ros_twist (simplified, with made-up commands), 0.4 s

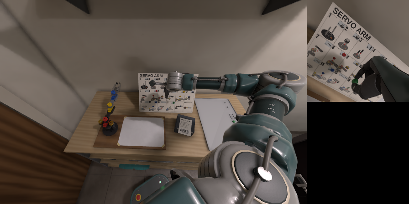R 481 -340 202, 0 0 -100, 84 -54 0, 3, tips 15 34 124, 16 59 125, 7 45 63, -10 42 56, -22 42 51. Base. Head -29 50. Camera 120 -43 685, 56 -31 -77, -49 -87 0

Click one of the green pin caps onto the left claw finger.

twist: {linear: {x: 0.129, y: 0.189, z: 0.046}, angular: {x: 0.01, y: 0.00, z: 0.50}}
gripper: {position: 0.000}
thumb: {thumb_x: 0.000, thumb_y: 0.000, thumb_z: 0.000}
index: {index_x: 0.000, index_y: 0.000, index_z: 0.000}
middle: {middle_x: 0.000, middle_y: 0.000, middle_z: 0.000}
ring: {ring_x: 0.000, ring_y: 0.000, ring_z: 0.000}
little: {little_x: 0.000, little_y: 0.000, little_z: 0.000}
cmd_vel: {linear: {x: 0.000, y: 0.000}, angular: {z: 0.000}}
head: {pan: 0.00, tilt: 0.00}
